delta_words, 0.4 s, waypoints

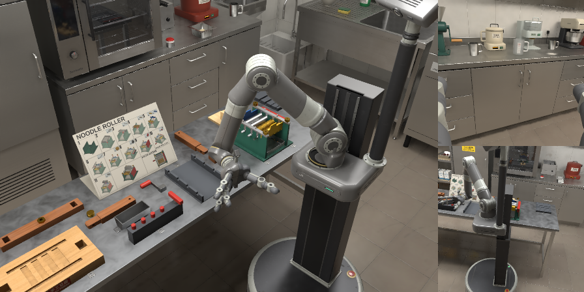R 120 1012 1086, 38 0 -92, -92 0 -38, 152, tips 0 -93 176, 30 125 157, 0 90 178, -30 124 157. Base. Camera 2115, 0 59 81, 100 -1 0

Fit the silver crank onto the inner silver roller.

R right 0 tipaway 0t500500500i500499500m500500500r500500501 B572500500
